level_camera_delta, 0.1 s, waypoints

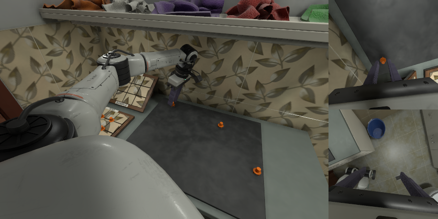R 477 257 -170, 0 100 0, 56 0 -83, 128. L 43 438 632, -19 97 15, -61 0 -80, 32. Base. Head 56 38. Camera 477, 0 62 79, 100 0 0

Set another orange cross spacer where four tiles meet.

L500502500500500500476 B500500500 E499500
